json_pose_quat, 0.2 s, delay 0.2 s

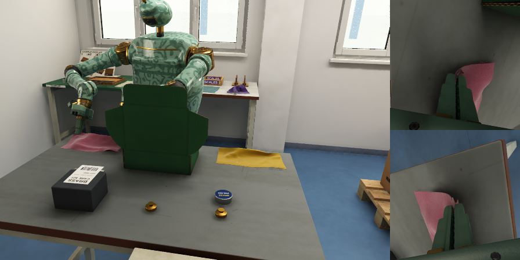R 497 -186 816, 47 14 -87, -83 -26 -50, 2. L 432 25 818, 47 14 -87, 84 25 49, 2. Base. Camera 1316 905 1296, -82 -46 -34, -50 87 2
{"right": {"position": [0.497, -0.186, 0.816], "rotation": [0.206, -0.778, 0.574, -0.153], "gripper": 0.002}, "left": {"position": [0.432, 0.025, 0.818], "rotation": [0.149, 0.576, 0.778, 0.203], "gripper": 0.002}, "base": [0.000, 0.000, 0.000]}

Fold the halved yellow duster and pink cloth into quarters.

{"right": {"position": [0.488, -0.188, 0.808], "rotation": [0.195, -0.781, 0.576, -0.143], "gripper": 0.020}, "left": {"position": [0.422, 0.023, 0.809], "rotation": [0.139, 0.579, 0.780, 0.191], "gripper": 0.020}}
